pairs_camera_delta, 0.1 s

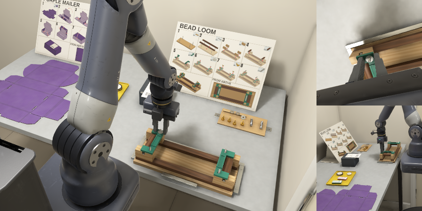R 8 82 1001, -2 78 63, 92 26 -28, 25. Base. Camera 789, 2 -77 -64

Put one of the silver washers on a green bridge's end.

position x=+10 y=-19 z=-8 rotation rx=-0.1 ry=+2.3 rz=+1.9 grip=+3 | base forward=+0 left=+0 turn_left=+0.0
